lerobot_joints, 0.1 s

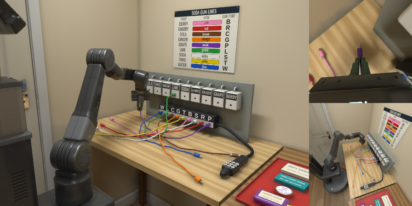R joints -26 43 57 12 62 -34, 674 279 84, 21 31 -93, 83 -56 0, 8. Torso joints 264. Base. Camera -368 -861 501, 70 68 -24, 70 -72 1
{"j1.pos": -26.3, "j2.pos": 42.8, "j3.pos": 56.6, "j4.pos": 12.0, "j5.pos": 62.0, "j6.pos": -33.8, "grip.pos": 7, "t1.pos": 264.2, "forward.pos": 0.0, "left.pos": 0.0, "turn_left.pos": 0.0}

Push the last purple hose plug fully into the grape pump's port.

{"j1.pos": -25.4, "j2.pos": 40.1, "j3.pos": 55.6, "j4.pos": 10.7, "j5.pos": 65.1, "j6.pos": -30.2, "grip.pos": 0, "t1.pos": 264.1, "forward.pos": 0.0, "left.pos": 0.0, "turn_left.pos": 0.0}
